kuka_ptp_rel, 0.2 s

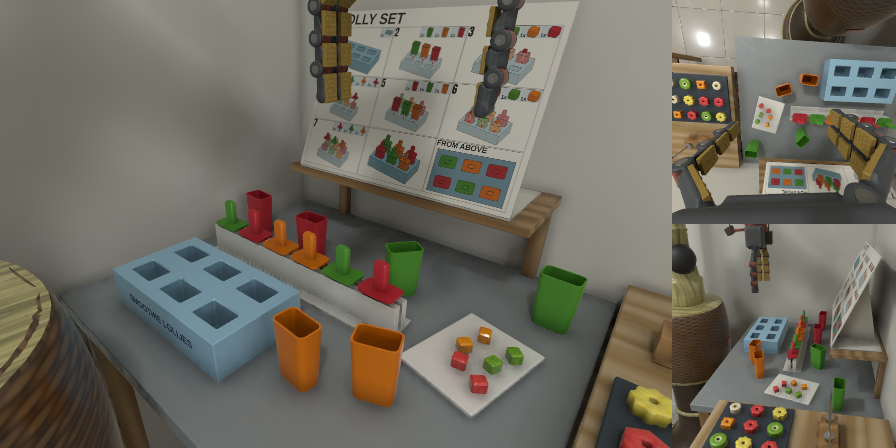R joints 35 -7 27 101 0 59 -35, 412 -270 338, 0 0 -100, 0 100 0, 132. Torso joints 247. Camera 74 -431 394, 75 51 -42, 57 -82 1

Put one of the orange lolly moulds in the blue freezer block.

PTP_REL {A1 -0.01, A2 -0.05, A3 -0.02, A4 0.02, A5 0.00, A6 0.12, A7 0.01}
GRIP(92.0)
